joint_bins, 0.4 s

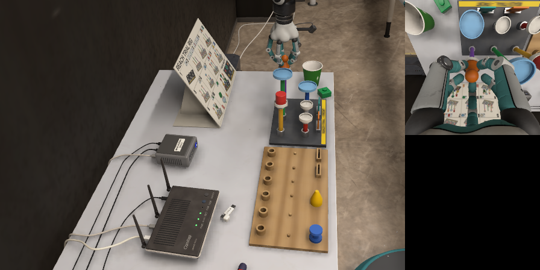R joints 38 44 76 0 61 -74, 570 -394 223, -1 0 -100, 81 59 -1, 38, tips 0 -27 147, 26 -8 146, 16 22 146, -16 22 146, -26 -8 146. Torso joints 822. Base. Camera 464 1168 1087, 22 -76 -61, -97 -20 -10

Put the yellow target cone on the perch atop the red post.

126 115 134 128 135 130 61 128 128 128 128 128 128 128 128 128 128 128 128 128 128 128 128 128 128 128
